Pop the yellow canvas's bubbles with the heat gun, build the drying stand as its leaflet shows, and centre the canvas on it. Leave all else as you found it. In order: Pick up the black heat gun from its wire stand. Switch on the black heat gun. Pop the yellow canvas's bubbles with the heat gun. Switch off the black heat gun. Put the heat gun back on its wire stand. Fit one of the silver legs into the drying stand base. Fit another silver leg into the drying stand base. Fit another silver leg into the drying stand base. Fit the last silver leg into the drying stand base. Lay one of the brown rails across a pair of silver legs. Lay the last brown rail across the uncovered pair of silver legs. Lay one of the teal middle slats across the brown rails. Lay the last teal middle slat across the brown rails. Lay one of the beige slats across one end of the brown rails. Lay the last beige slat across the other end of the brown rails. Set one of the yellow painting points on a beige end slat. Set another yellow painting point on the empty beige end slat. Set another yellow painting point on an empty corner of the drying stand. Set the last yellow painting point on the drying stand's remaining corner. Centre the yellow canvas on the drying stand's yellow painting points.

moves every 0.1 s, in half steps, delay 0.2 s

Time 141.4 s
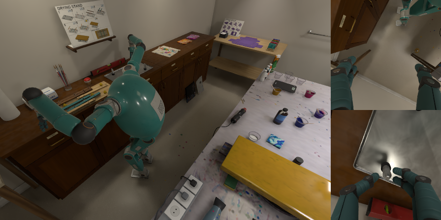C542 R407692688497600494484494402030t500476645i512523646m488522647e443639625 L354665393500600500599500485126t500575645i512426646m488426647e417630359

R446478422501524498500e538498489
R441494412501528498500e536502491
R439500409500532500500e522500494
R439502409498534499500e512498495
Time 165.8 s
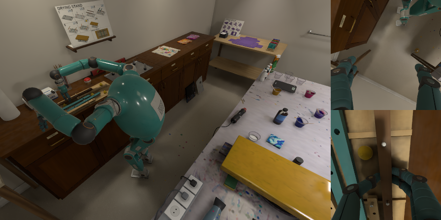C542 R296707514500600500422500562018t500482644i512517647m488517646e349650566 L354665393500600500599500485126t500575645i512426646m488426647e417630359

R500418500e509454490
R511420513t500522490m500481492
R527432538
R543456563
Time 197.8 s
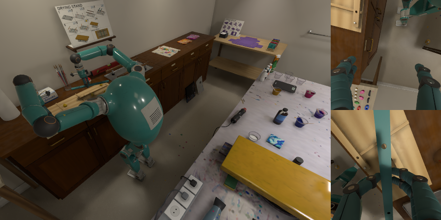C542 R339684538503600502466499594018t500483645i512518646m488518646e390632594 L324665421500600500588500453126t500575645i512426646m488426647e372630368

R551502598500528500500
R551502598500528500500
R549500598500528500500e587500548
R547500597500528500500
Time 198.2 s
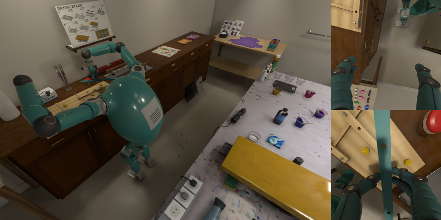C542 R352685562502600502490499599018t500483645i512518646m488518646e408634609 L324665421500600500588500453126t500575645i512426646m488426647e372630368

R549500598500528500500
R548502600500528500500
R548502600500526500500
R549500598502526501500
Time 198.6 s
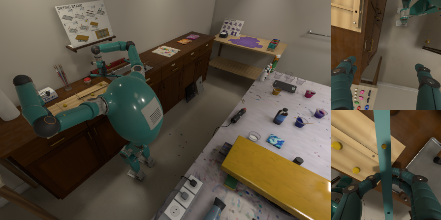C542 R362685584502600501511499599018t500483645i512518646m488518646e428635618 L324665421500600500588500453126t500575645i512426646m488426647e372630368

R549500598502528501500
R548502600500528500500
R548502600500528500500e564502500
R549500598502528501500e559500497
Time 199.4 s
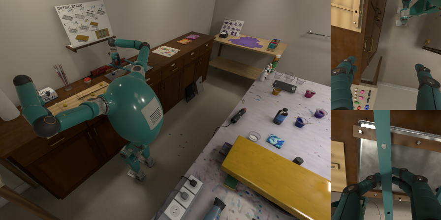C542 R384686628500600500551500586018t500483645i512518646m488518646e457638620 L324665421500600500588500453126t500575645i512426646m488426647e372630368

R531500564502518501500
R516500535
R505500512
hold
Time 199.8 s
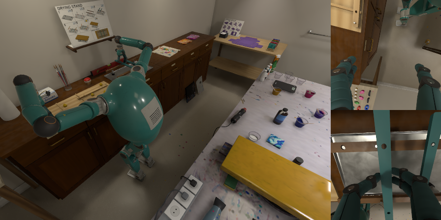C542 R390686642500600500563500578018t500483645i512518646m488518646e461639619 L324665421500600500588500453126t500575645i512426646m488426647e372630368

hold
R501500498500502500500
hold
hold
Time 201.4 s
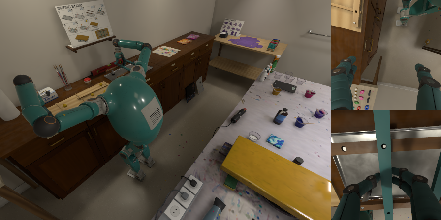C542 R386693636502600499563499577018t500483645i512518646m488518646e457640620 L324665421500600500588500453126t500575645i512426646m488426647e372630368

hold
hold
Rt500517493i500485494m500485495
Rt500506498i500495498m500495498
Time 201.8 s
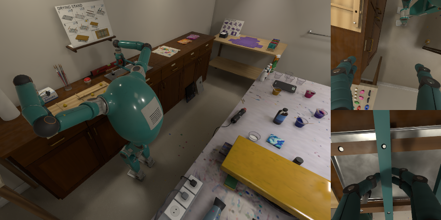C542 R386694636502600499563499577018t500483645i512518646m488518646e457640620 L324665421500600500588500453126t500575645i512426646m488426647e372630368

Rt500499500i500501500m500501500
Rt500498500i500502500m500502500
Rt500497500i500503500m500503500
Rt500497500i500503500m500503500
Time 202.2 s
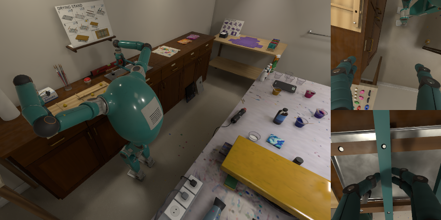C542 R386694636502600499563499577022t500481645i512519646m488520646e457640620 L324665421500600500588500453126t500575645i512426646m488426647e372630368

hold
Rt500497500i500502500m500502500
Ri500502500
Rt500498500m500501500
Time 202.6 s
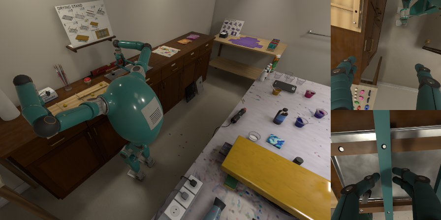C542 R386694636502600499563499577028t500478645i512522646m488522646e457640620 L324665421500600500588500453126t500575645i512426646m488426647e372630368

hold
hold
R500496500
R499470498
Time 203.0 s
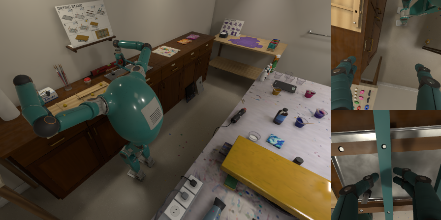C542 R386694636502600499563499577031t500475645i512524646m488523646e457640620 L324665421500600500588500453126t500575645i512426646m488426647e372630368

R494446490500496500500
R479450463500484500500
R462470434500472500500e469488500
R455486426500466500500e465486499
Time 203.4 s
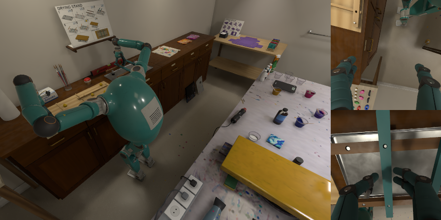C542 R385686634502600499561499579031t500475645i512524646m488524646e455639620 L324665421500600500588500453126t500575645i512426646m488426647e372630368

R459494429499466502500
R462500432499466502500
R464502435499464502500
R464502435498464501500
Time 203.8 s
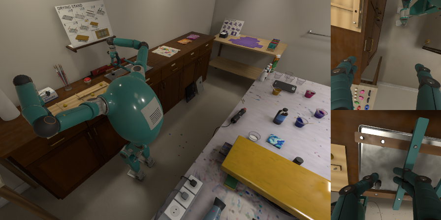C542 R375683618501600500539499592031t500475645i512524646m488524646e448637620 L324665421500600500588500453126t500575645i512426646m488426647e372630368

R462502434498464501500
R462502434500466500500
R461502436499466502500
R463502436499464502500e451494491
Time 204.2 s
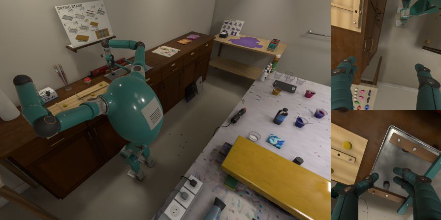C542 R367684603501600500513500599031t500475645i512524646m488524646e437636620 L324665421500600500588500453126t500575645i512426646m488426647e372630368

R464502435498464501500e447494488
R464500435498466501500e448494486
R461502436499466502500
R461500436499464502500
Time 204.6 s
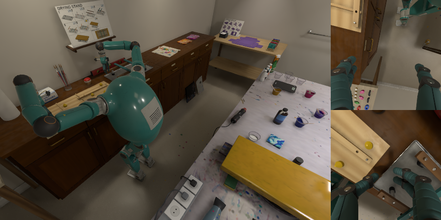C542 R359684589500600500486500599031t500475645i512524646m488524646e426635617 L324665421500600500588500453126t500575645i512426646m488426647e372630368

R463502436499464502500
R464502435499466502500
R462502434499466502500
R461500436498464501500
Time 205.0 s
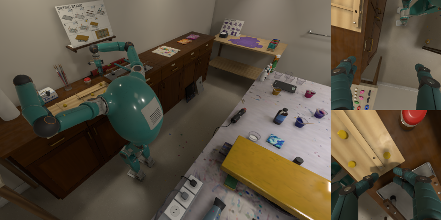C542 R350684574499600500460500591031t500475645i512524646m488524646e413635613 L324665421500600500588500453126t500575645i512426646m488426647e372630368

R464500435498464501500e447496467
R464502435499466502500e448494463
R464508435499466502500
R464534439499472502500
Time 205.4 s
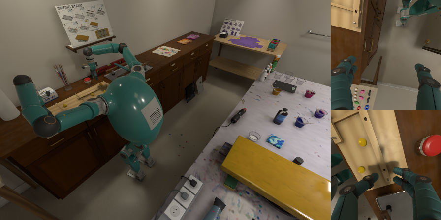C542 R342684560498600499437500577031t500475645i512524646m488524646e400635605 L324665421500600500588500453126t500575645i512426646m488426647e372630368

R467556446499480502500
R476564458500490500500
R486556474
R494534490499500502500
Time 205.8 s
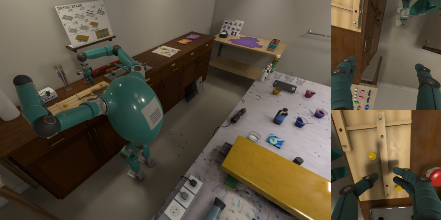C542 R334695546498600498423500564031t500475645i512524646m488524646e390640598 L324665421500600500588500453126t500575645i512426646m488426647e372630368

R499510498
hold
hold
R500500500
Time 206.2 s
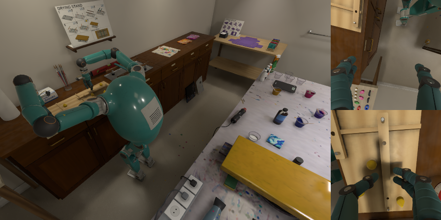C542 R333699544498600498423499564031t500475645i512524646m488524646e389643598 L324665421500600500588500453126t500575645i512426646m488426647e372630368

hold
hold
R498520499t500501500i500499500m500499500
R498538501499498498500t500505499i500496499m500496499
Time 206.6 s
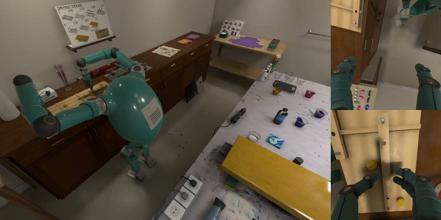C542 R333699544498600498423499564031t500475645i512524646m488524646e389643598 L324665421500600500588500453126t500575645i512426646m488426647e372630368

R498538501t500501500i500499500m500499500
R500530500t500505499i500496499m500496499e499508502
R501526498t500498501i500501501m500501501
R500522500t500498501
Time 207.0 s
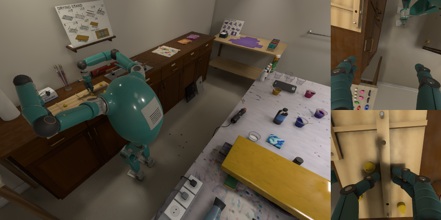C542 R333706545499600498422501563027t500478645i512522646m488522646e388646598 L324665421500600500588500453126t500575645i512426646m488426647e372630368

R500514500
Rm500501500
hold
hold
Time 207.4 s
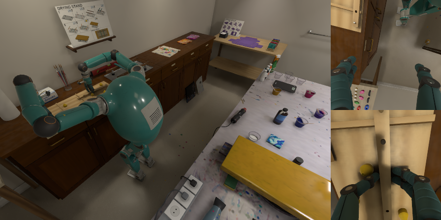C542 R333709545498600498422500563028t500477646i512522647m488521646e388647598 L324665421500600500588500453126t500575645i512426646m488426647e372630368

Rt500505500i500495500m500496500
hold
Rt500505500i500494500
Rt500505500i500495500m500496500
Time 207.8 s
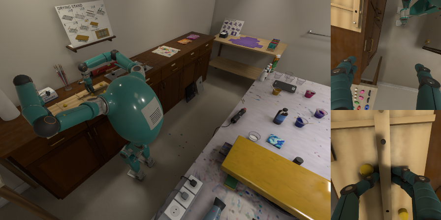C542 R333709545498600498422500563023t500479646i512520647m488520646e388647598 L324665421500600500588500453126t500575645i512426646m488426647e372630368

Rt500505498i500496498m500497499
Rt500515493i500488495m500490496
Rt500523488i500482492m500483493
Rt500522490
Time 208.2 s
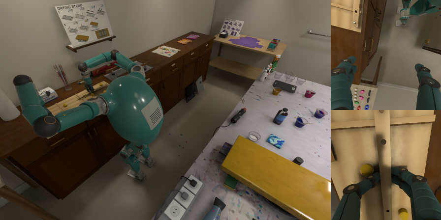C542 R333709544499600498422500563020t500481645i512518646m488518646e388647598 L324665421500600500588500453126t500575645i512426646m488426647e372630368

Rt500523489i500481492m500482493
Rt500524489i500480492m500481493
hold
hold
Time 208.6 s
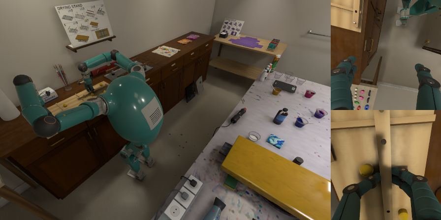C542 R333709545498600498422500563018t500482645i512517646m488518646e388647598 L324665421500600500588500453126t500575645i512426646m488426647e372630368

hold
hold
R500486500
R500458500
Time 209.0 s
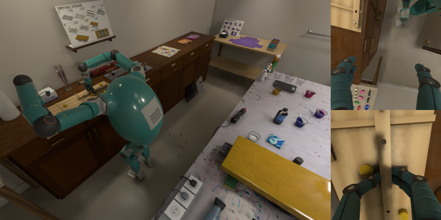C542 R333709545498600498422500563018t500483645i512517646m488518646e388647598 L324665421500600500588500453126t500575645i512426646m488426647e372630368

R500432500
R500420500
R506420508500496500500
R515428521500486500500
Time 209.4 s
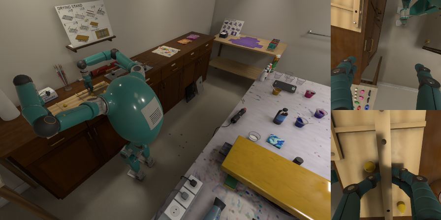C542 R333699544499600498422500563018t500483645i512517646m488518646e389642597 L324665421500600500588500453126t500575645i512426646m488426647e372630368

R524448533502476499500t500523490i500481493m500482493e528474518
R531472541502468499500e535486526
R532490544500466500500e537498532
R532498542500466500500
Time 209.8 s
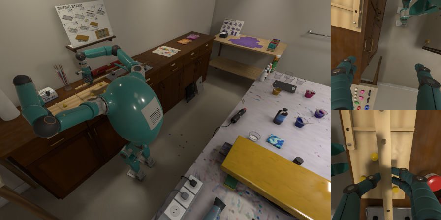C542 R337685550499600498415500552018t500483645i512518646m488518646e395636601 L324665421500600500588500453126t500575645i512426646m488426647e372630368

R531498539500464500500t500522490
R529502539501464498500
R528502536502466499500t500521490i500482493m500483493
R528502536502466501500
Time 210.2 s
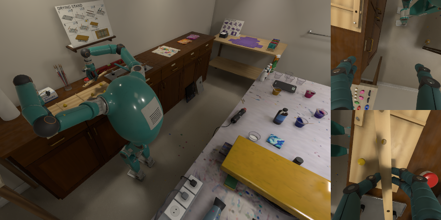C542 R345685560499600498403500524018t500483645i512517646m488518646e403638608 L324665421500600500588500453126t500575645i512426646m488426647e372630368

R528502536501466498500
R528500536501466498500
R528502536500464500500
R528502536500464500500
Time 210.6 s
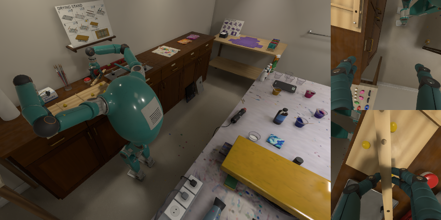C542 R351685568500600499400500498018t500482645i512517646m488518646e410640613 L324665421500600500588500453126t500575645i512426646m488426647e372630368

R528502536501466498500
R528500536502466499500
R528502536502464501500
R528502536500464500500e546498514
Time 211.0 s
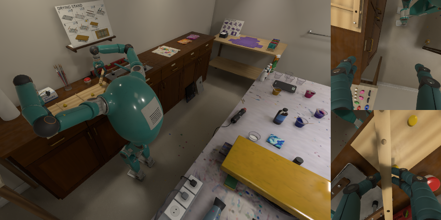C542 R356685575500600499403500475018t500482645i512517646m488518646e419641617 L324665421500600500588500453126t500575645i512426646m488426647e372630368

R530502537501466498500
R528500536501466498500
R528500536500466500500
R528502536500464500500
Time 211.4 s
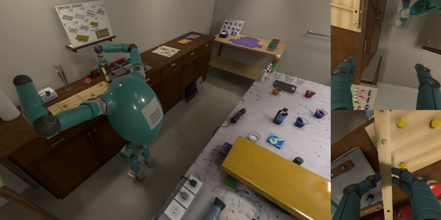C542 R363686584501600500415500447018t500482645i512517646m488518646e428642620 L324665421500600500588500453126t500575645i512426646m488426647e372630368

R528502536502464501500
R526500536502466501500
R520500526500476500500
R509500513501490498500
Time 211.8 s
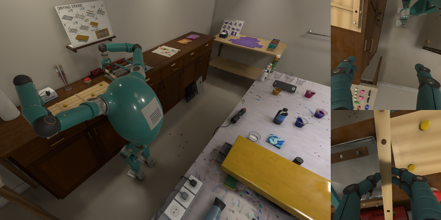C542 R369686591500600500430500428018t500482645i512517646m488518646e437642621 L324665421500600500588500453126t500575645i512426646m488426647e372630368

R501500502
R500500500500500500500
hold
hold
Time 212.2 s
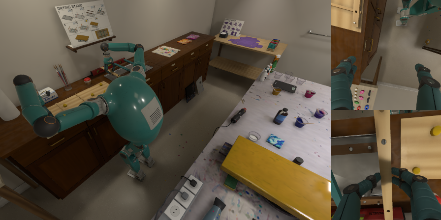C542 R370686594500600500436500423018t500482645i512517646m488518646e438642621 L324665421500600500588500453126t500575645i512426646m488426647e372630368

hold
hold
R508504519499498502500
R517508538498498506500
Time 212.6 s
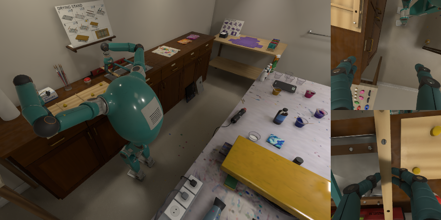C542 R371686594500600500436500423018t500482645i512517646m488518646e439642621 L324665421500600500588500453126t500575645i512426646m488426647e372630368

R521512539497498505500
R517514529497498503500
R506514516
R501512504
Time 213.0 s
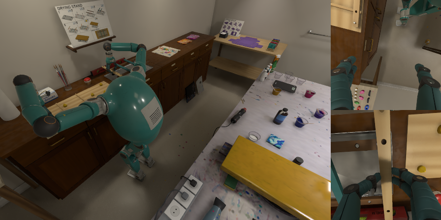C542 R374688601497600498437497422018t500482645i512517646m488518646e447643622 L324665421500600500588500453126t500575645i512426646m488426647e372630368

R500512500
R500512500
R500512500
R500512500
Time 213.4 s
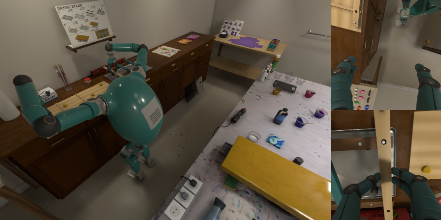C542 R374691602497600498438497422018t500482645i512517646m488518646e448644622 L324665421500600500588500453126t500575645i512426646m488426647e372630368

hold
R500502500
hold
hold
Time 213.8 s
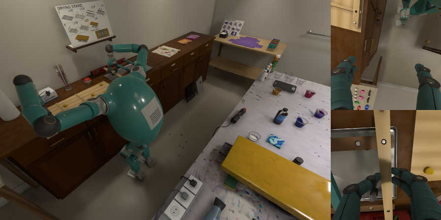C542 R374693602497600498438497422018t500482645i512517646m488518646e448644622 L324665421500600500588500453126t500575645i512426646m488426647e372630368

Rt500511496i500491497m500491497
Rt500501500i500499500m500499500
Rt500499500i500501500m500501500
Rt500498500i500503500m500503500
